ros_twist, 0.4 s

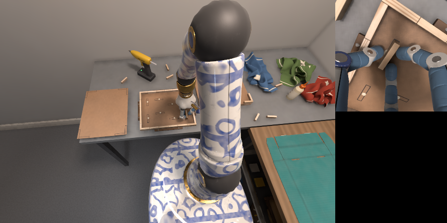R 375 17 17, -11 -7 -99, -1 100 -7, 21, tips 0 -20 146, 15 9 145, -16 9 145. Base. Head -6 60. Camera 6 145 703, 49 -5 -87, -10 -100 0

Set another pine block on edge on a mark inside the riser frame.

twist: {linear: {x: 0.062, y: -0.009, z: 0.132}, angular: {x: -0.01, y: -0.04, z: -0.46}}
gripper: {position: 0.028}
thumb: {thumb_x: 0.000, thumb_y: 0.000, thumb_z: 0.000}
index: {index_x: 0.000, index_y: 0.000, index_z: 0.000}
middle: {middle_x: 0.003, middle_y: -0.001, middle_z: 0.000}
cmd_vel: {linear: {x: 0.000, y: 0.000}, angular: {z: 0.000}}
head: {pan: 0.00, tilt: 0.00}
